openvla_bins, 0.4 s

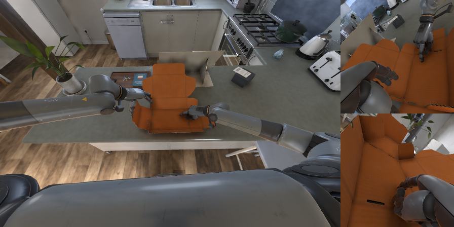R 129 31 757, -19 45 87, -87 -49 7, 0, tips 35 77 94, 30 110 120, 6 40 65, -13 37 59. L -151 -34 592, 0 55 84, -74 57 -36, 96, tips 17 13 122, 29 -106 123, 6 -107 125, -18 -105 122. Base. Head -4 57. Camera 650, 0 -54 -84

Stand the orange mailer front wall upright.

128 128 128 128 128 128 0 128 128 128 128 127 128 128 128 128 128 128 128 147 136 132 127 110 100 206 128 119 129 127 141 129 128 139 128 129 138 128 128 128 128 128 128
